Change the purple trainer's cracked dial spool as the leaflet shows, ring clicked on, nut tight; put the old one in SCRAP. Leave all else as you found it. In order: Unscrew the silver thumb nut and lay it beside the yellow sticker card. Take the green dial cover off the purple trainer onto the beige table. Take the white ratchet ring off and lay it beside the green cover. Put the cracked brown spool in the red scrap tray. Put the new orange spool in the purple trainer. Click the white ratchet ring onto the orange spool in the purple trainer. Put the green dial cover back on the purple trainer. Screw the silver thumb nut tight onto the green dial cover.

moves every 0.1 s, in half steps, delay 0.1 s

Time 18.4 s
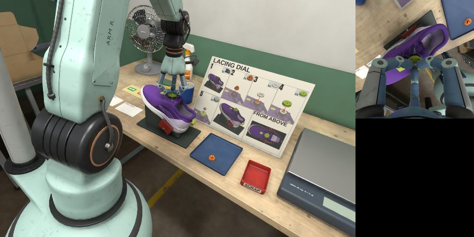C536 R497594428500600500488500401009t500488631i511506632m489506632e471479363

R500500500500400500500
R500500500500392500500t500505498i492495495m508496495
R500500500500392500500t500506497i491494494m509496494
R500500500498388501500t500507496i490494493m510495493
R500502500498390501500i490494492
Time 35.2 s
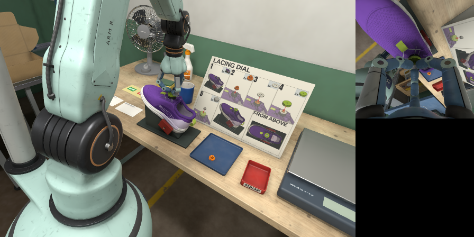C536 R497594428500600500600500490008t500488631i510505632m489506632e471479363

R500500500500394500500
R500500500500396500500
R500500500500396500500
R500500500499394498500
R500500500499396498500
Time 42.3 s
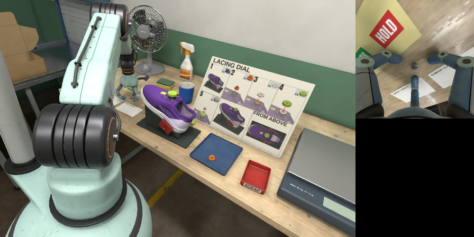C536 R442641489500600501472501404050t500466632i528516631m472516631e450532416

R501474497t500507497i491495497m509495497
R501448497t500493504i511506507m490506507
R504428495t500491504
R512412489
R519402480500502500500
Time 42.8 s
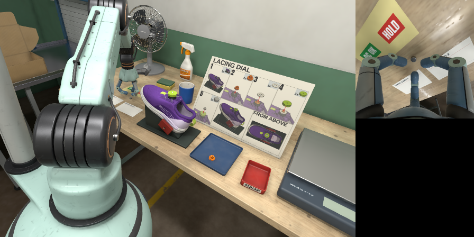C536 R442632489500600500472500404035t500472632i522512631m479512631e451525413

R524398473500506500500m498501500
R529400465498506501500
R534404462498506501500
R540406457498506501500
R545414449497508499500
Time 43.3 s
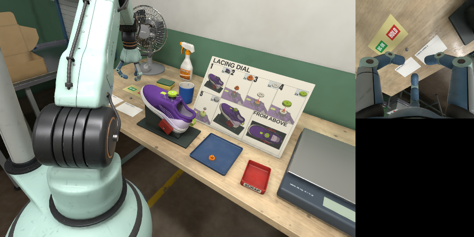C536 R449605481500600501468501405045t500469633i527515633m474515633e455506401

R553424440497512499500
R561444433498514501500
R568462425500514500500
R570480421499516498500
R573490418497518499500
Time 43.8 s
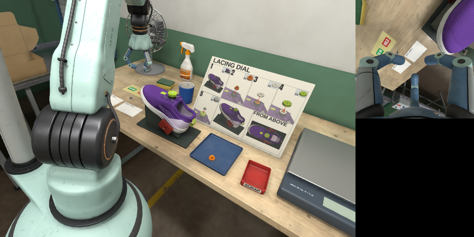C536 R464587465499600501458501409045t500469633i527515633m474515633e462489384

R572498420497518499500
R574500419497520499500
R574502419497522499500
R569506422499522498500
R562514431499520498500
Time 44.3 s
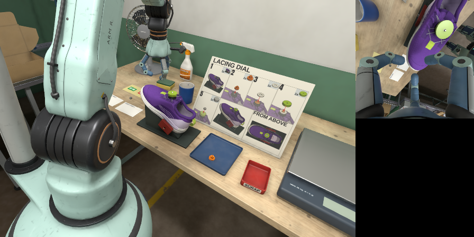C536 R484586442500600500442500419045t500469633i527515633m474515633e468480368

R552522441500516500500
R538530458498512501500
R525538475497508499500
R510536490499504498500
R503530496
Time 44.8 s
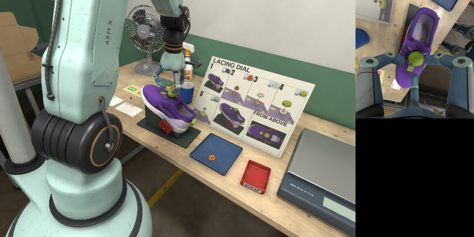C536 R497592429499600500431500427045t500469633i527515633m474515633e471478363

R500518500
R500508500
hold
hold
hold
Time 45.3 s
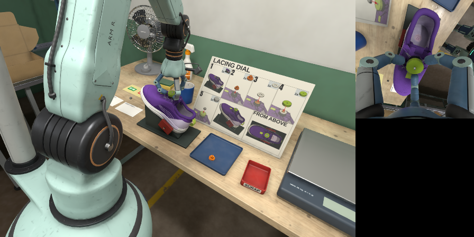C536 R497597428500600500431500428045t500469633i527515633m474515633e472479365

Rt500503500i495498500m504498500
hold
Rt500506500i495498500m504498500
Rt500505500i496497500m504497500
Rt500504500i496497500m504497500
Rt500503500i496497500m504498500
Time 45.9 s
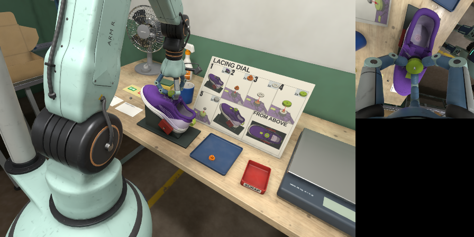C536 R497597428500600500431500428033t500476633i521512633m479512633e472479365

Rt500500499i497499498m503499498
Rt500504497i492496495m508496495
Rt500508495i488493492m512493492
Rt500509495i487493491m513493492
Rm512493493
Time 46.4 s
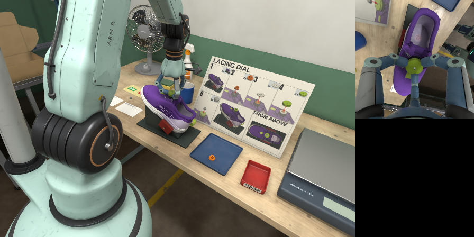C536 R497597428500600500431500428029t500477632i519511632m481511632e472479365

hold
R500496500i488494493
R500492500
R500488500
R500486500
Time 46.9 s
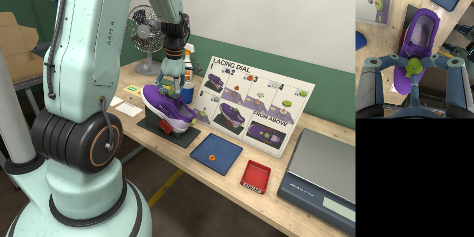C536 R497596428500600500431500428028t500477631i519511631m481511632e472479364

R500484500
R500484500
R500486500
hold
hold
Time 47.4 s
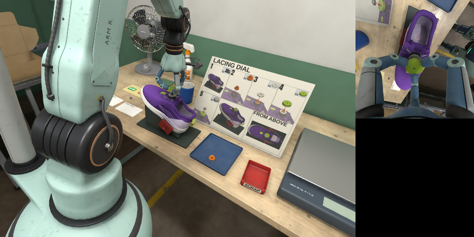C536 R497592428500600500431500428028t500477631i519511631m481511632e471478362

hold
R495484507500498500500
R487470519500496500500
R471472537500490500500
R456480560500484500500
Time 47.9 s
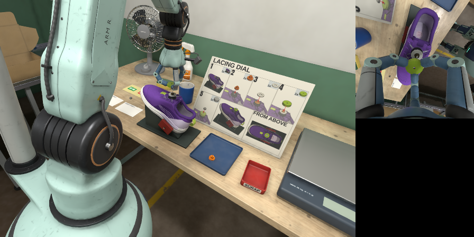C536 R495588431500600500433500426028t500477631i519511631m481511632e470478361

R443488578500480500500
R436496586500480500500
R435500587500480500500
R435500587501480502500
R435502587501482502500
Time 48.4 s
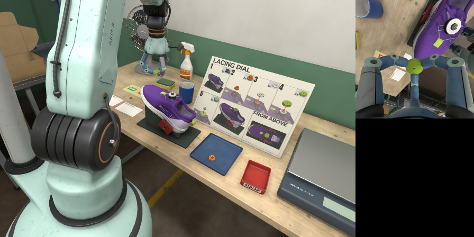C536 R479586452501600499447500415028t500477631i519511631m481511632e467483374

R435508587501484502500i489493494m511493493
R436526582501486502500
R443548574503488501500
R457574559503490501500
R472594539503494501500
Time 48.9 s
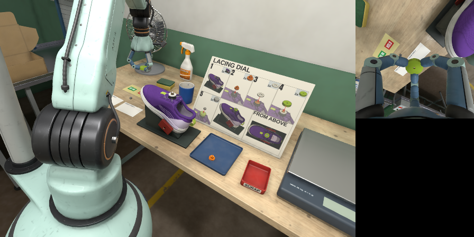C536 R462593474500600499459499409028t500477632i519511632m481511632e461495392

R483606523502496499500
R492606511
R497604506
R497600504501500502500
R499590503
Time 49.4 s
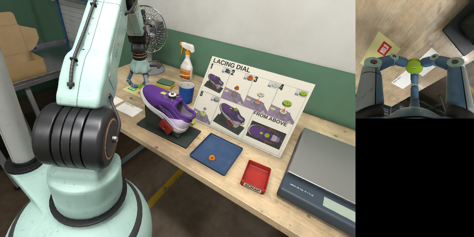C536 R458621479500600499462500408028t500477632i519511632m481511632e459510404

R501576502
R500560500
R500550500
R500536500
R500526500
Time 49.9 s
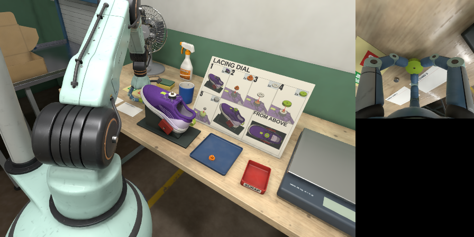C536 R458639479500600499462499408028t500477632i519511632m481511632e460520411

R500512500
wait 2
Rt500504498i494496497m506496497
Rt500501500i499500500m501500500
Rt500498500i502501500m498501500
R500502500t500496500i503502500m497502500
Rt500494500i506503500m495503500
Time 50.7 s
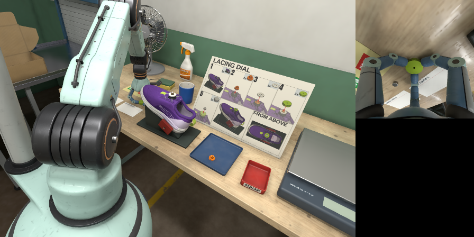C536 R458641479500600500462500408032t500475632i520511632m479511632e460522412

Rt500494501i506504501m494504501
Rt500495501i506504501
Ri505503501m496503501
R500492500t500498501i499500500m501500500
R500474500t500503500i493496498m506496498
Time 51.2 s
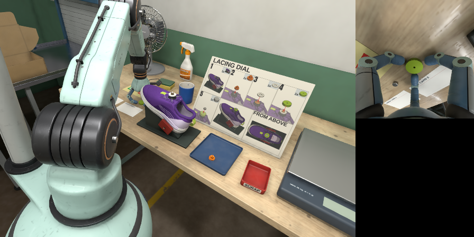C536 R458641479500600500462500408045t500468632i527515632m474515632e460522412

R500452500t500508497i487493494m512493494
R502432499t500510496i487492493m513493493
R501416497t500499501i505503503m495503503
R501404497
R503398496i510506505
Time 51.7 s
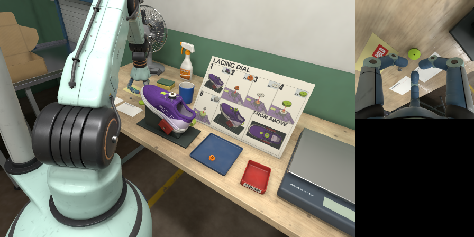C536 R458624479500600500462500408029t500474631i518511630m482511630e460514407

R504396495
R507398492500502500500
R512400484
R522410469498504501500
R537424452497508499500
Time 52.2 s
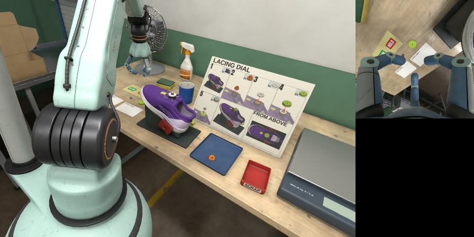C536 R461596476500600501461501408042t500470633i525515633m475514633e460500396

R549444436499512498500
R556468425500514500500
R563486416498516501500
R564496418498516501500
R563500416497516499500
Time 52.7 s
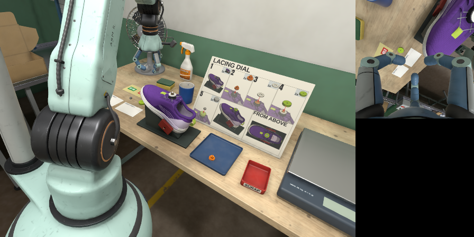C536 R475586456500600501450500414042t500471633i525515633m475515633e465486380

R561502417497518499500
R560504420499520498500
R558508424499520498500
R550516435497516499500
R541528447498514501500
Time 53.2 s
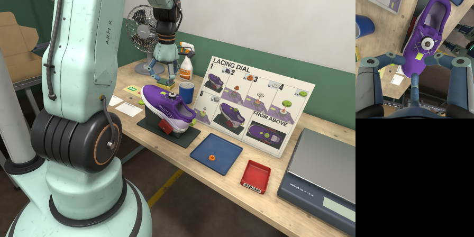C536 R492587435500600501435500424042t500471633i525515633m475515633e469479365

R528536464500510500500
R516540479499506498500
R507536492
R501528497
R500518500
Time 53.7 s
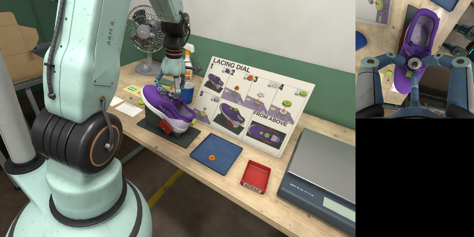C536 R497596428500600500431500428042t500471633i525515633m475515633e472479364

hold
hold
hold
Rt500506500i496497500m505497500
hold
Rt500505500i496497500
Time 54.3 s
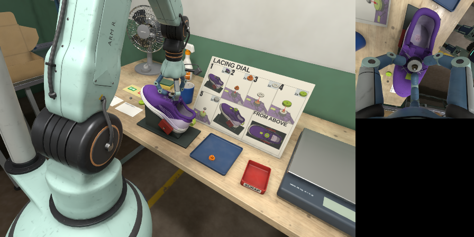C536 R497598428500600500431500428037t500474633i524514633m477513633e472480365

Rt500503500i495498500m505497500
Rt500503500i495498500m505497500
Rt500503500i495498500m505497500
Rt500503500i496497500m500500499
Rt500502498i495497497m505497496
Rt500509494i486492490m515492490
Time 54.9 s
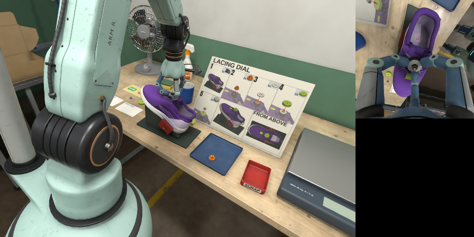C536 R497598428500600500431500428025t500479633i518510633m482510633e472480365

Rt500512491i483490486m519489486
Rt500511493m517490488
Rt500512493i483490487m518490487
R500502500t500513492i481489485m520489485
R500498500t500515490i479487482m522488482
R500496500
R500494500
R502492499
R503488501
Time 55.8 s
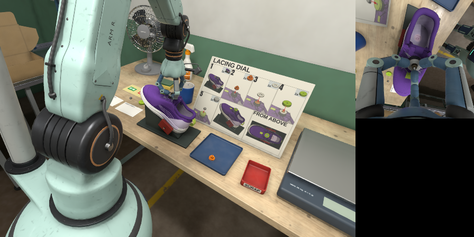C536 R497597428500600500430500428021t500480632i516509632m484509632e472480365

R501484502t500514490i480489483m521489483
R502482499t500512492i483490486m518490486
R499486498t500509494i486492489m514492489
R500484500t500506495i489494492m511494492
R500488500t500504497i493496495m507496495
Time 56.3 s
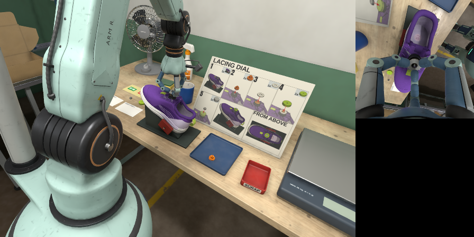C536 R497594428500600500431500428020t500480632i516509632m485508632e471479363

R500494500t500501499i497498498m504499498
Rt500500499i498499499m502500499
hold
hold
R497484506t500501500
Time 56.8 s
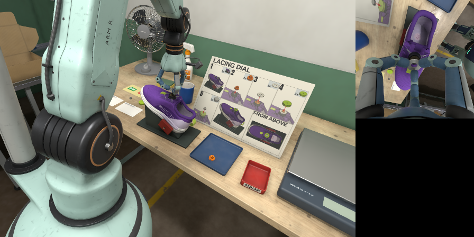C536 R497592428500600500431500428021t500479631i516508632m485508632e471478362

R492470518500496500500
R483470544500492500500
R476480567500488500500i498500498
R467488588500486500500
R464496599500484500500
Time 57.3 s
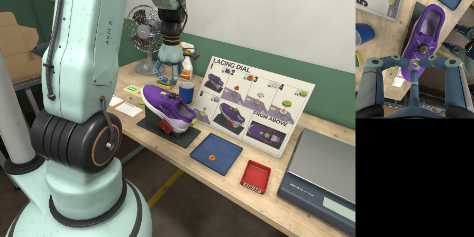C536 R494586437500600500435500424021t500480631i516508632m485508632e470479365

R461500602500484500500m502499499
R462500600501486502500
R462506600503488501500
R462514600503488501500
R463534597503490501500
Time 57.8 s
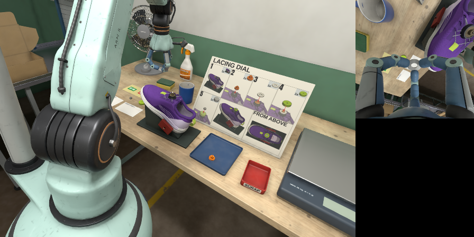C536 R483586464500600499446499416021t500480631i516509631m485508632e469490384

R468554585503492501500
R476574567502492499500
R481590552
R485600538503498501500
R489604529501498502500i497499499
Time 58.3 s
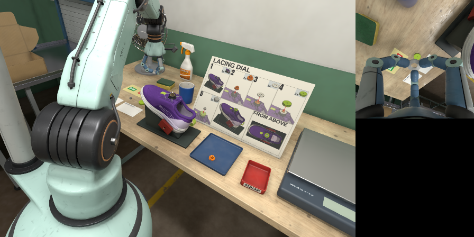C536 R475602485500600499453500412021t500480632i516509631m485508632e466509403

R494604522
R495598516502498499500
R495588512
R498576508
R500560504503500501500
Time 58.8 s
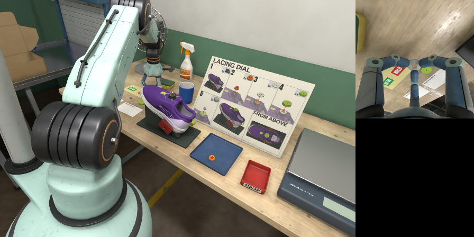C536 R473629490500600499454499411021t500480632i516509632m485508632e466526413

R500550500m501498499
R500536500i498499499m501499500
R500524500
R500512500
hold
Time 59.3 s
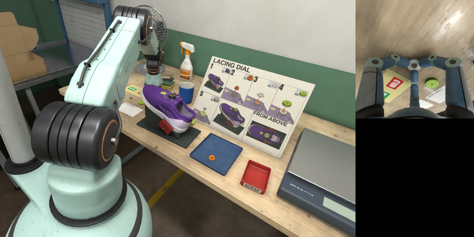C536 R472641491500600500454500411021t500479632i516509632m485508632e467534416

hold
Rt500500499i499499499
Rt500500499i499500500m500499500
Rt500499500i501501500m499501500
Rt500497500i503502500m497502500
Rt500495500i505503500m495503500
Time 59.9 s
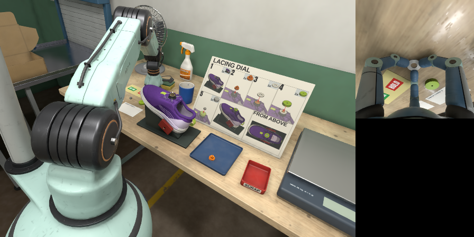C536 R472641491500600500454500411022t500479631i516509632m485508632e467534416

Rt500495501i506503501m492505501
Rt500498501i504503501m495504501
hold
R500498500
R500482500m498501500
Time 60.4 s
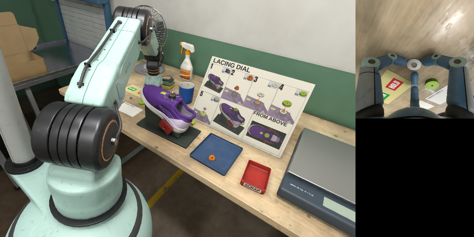C536 R472641491500600500454500411035t500474632i522512632m478512632e467534416

R500464500m499501500
R501442497
R502426495m501500500
R502412492
R506406485
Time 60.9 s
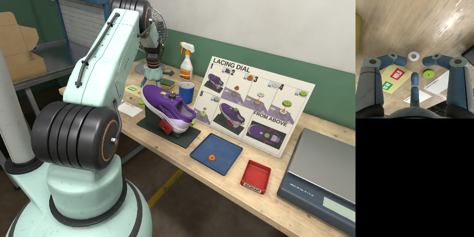C536 R473629491500600501454501411036t500474632i522513632m477514632e466526413

R508400482498502501500
R508400477
R509402472499502498500
R514404464499504498500
R522416449498506501500
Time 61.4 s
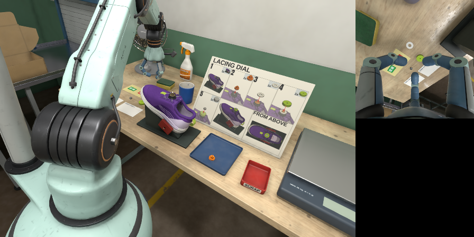C536 R475603485500600501453501412035t500474632i522513632m478513632e466509403

R527432434498508501500
R532450418498508501500
R534470410498510501500
R536486406497512499500
R538496405497512499500
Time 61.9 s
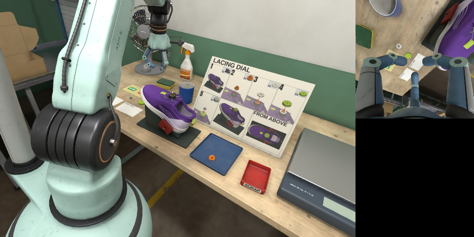C536 R482586466500600501447500415035t500474632i522513632m478513632e469491386

R536500406500512500500
R535500407500514500500
R534502410497514499500
R531506421497512499500
R526512432497512499500
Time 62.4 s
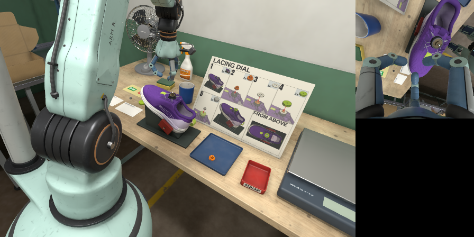C536 R492586441500600501437501423035t500474632i522513632m478513632e470480367

R521516444498510501500
R514522464500506500500
R508528482499504498500
R502520495
hold
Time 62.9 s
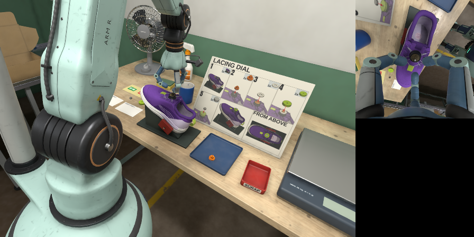C536 R497591428500600500431500428035t500474632i522513632m478513632e471478361

R500500500
hold
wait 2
R500506500t500505500i496497500m504497500
R500514500
R500518500i496497500m504497500
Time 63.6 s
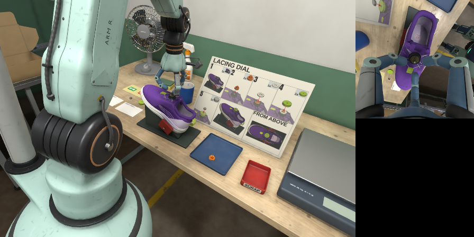C536 R497592428500600500431500428034t500475632i522513633m478513632e471478362

R500518500t500499500i499500500m501500500
R500516500t500501499i496498498m503498498
R500512500t500502500i498500500m501499500
Rt500501499i497499499m502498499
Rt500501501i500500501m500500501
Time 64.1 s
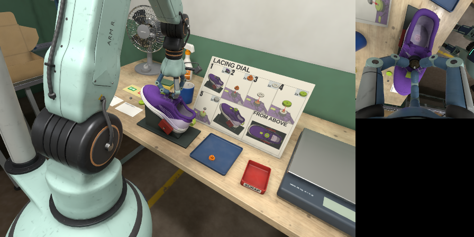C536 R497597428500600500431500428023t500479632i517510632m483510632e472479364

Rt500501499i498498499m502499499
Rt500499501i501500501m499501501
Rt500504501i496498501m504498501
Rt500504501
Rt500505500i496498500m504498500
Rt500505500i495497500m505497500
Rt500504500i495497500m505497500
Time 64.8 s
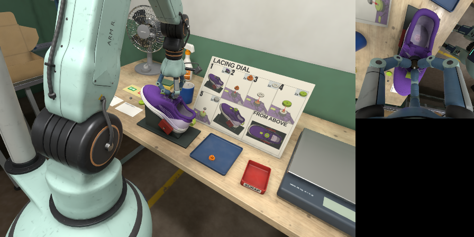C536 R497597428500600500431500428014t500484633i513508633m487508633e472479364

Rt500504500
Rt500500499i499499499m501499499
Rt500504497i494496495m506497495
Rt500507494i490494491m510494491
Rt500509494i487493489m513493490
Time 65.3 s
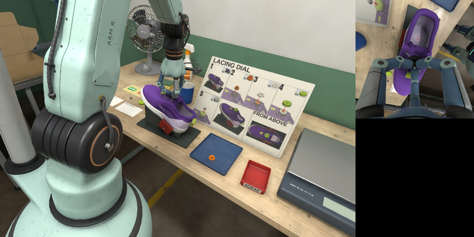C536 R497597428500600500431500428007t500488632i510505633m490506632e472479364

Rm512493491
Ri488493491
hold
R500496500
R500490500
R500486500
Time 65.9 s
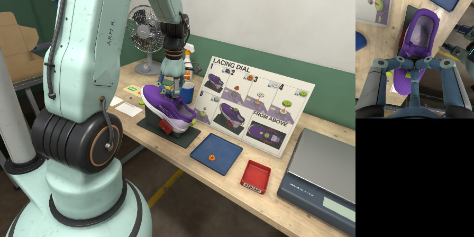C536 R497596428500600500431500428006t500488632i509505632m490506632e472479364

R500484500
R500484500
R500482500
R501482502
R500484500
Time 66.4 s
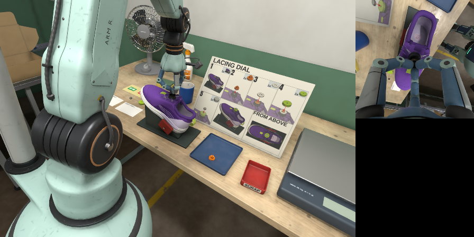C536 R497591428500600500431500428006t500488632i509505632m490506632e471478362

R500492500
R500498500
hold
hold
R508488493500502500500
R518478483500508500500
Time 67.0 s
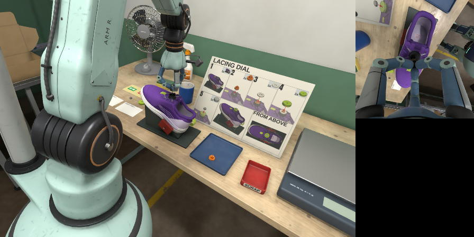C536 R497590428500600500431500428006t500488632i509505632m490506632e470478361

R537480468500518500500
R552488457500526500500
R561494449500532500500
R562496447500534500500
R562498447500536500500
